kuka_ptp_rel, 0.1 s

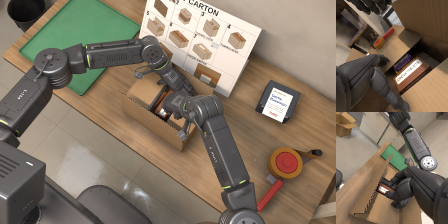R joints 83 42 -74 102 -77 69 153, 492 -72 233, 1 0 -100, 11 99 0, 12, tips 13 28 104, 17 52 105, 3 52 105, -10 52 102, -23 54 92. L joints 81 17 -88 59 113 -62 -57, 593 0 118, 0 0 -100, 0 100 0, 81, tips 14 22 97, 18 -100 98, 3 -101 98, -11 -101 95, -24 -98 78. Torso joints 713. Base. Camera 192 -275 1182, 29 21 -93, 59 -81 0

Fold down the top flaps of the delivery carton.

R: PTP_REL {A1 -0.61, A2 0.43, A3 -0.28, A4 1.31, A5 -0.73, A6 -0.72, A7 0.67}
R: GRIP(11.7)
L: PTP_REL {A1 -0.02, A2 -0.05, A3 0.02, A4 -0.12, A5 0.03, A6 -0.04, A7 -0.08}
